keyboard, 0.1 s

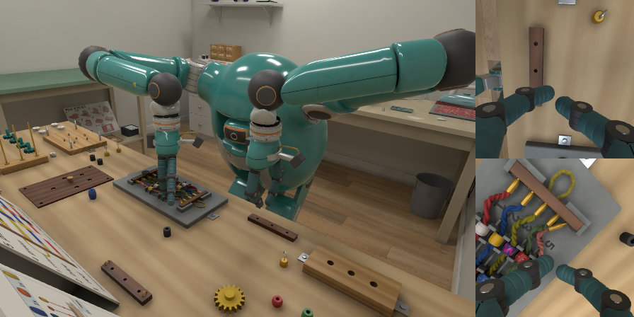R -151 374 632, 1 99 -10, 13 -10 -99, 48, tips 0 -9 145, 12 104 128, -12 8 147. L 67 341 540, 4 100 6, -61 7 -79, 48, tips 0 9 145, 12 -9 146, -12 -103 128. Base. Camera 434, 2 42 91, 100 -4 0

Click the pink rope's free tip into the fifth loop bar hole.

R> d6 f5 w2 x1
